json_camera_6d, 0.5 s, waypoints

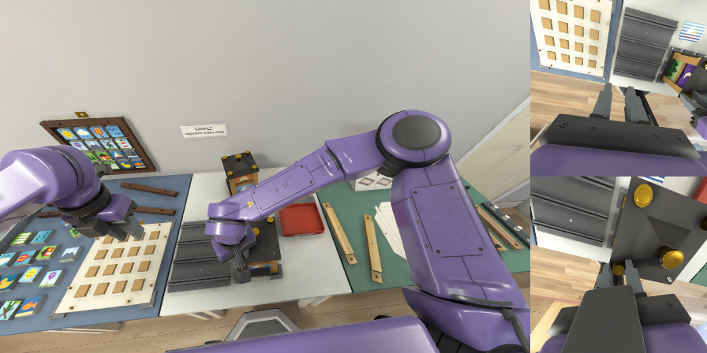R -75 224 503, 0 67 74, 84 -39 36, 25. L -322 135 423, 0 67 74, 99 -9 8, 26. Base. Camera 705, 0 -67 -74
{"right": {"position": [-0.075, 0.224, 0.503], "rotation": [-0.535, -0.627, 0.566, 0.845, -0.394, 0.362], "gripper": 0.025}, "left": {"position": [-0.322, 0.135, 0.423], "rotation": [-0.121, -0.733, 0.670, 0.993, -0.091, 0.080], "gripper": 0.026}, "base": [0.000, 0.000, 0.000]}

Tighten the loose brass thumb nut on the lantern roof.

{"right": {"position": [-0.075, 0.224, 0.503], "rotation": [-0.930, -0.270, 0.248, 0.367, -0.689, 0.626], "gripper": 0.025}, "left": {"position": [-0.322, 0.135, 0.423], "rotation": [-0.122, -0.732, 0.671, 0.993, -0.090, 0.083], "gripper": 0.026}, "base": [0.000, 0.000, 0.000]}
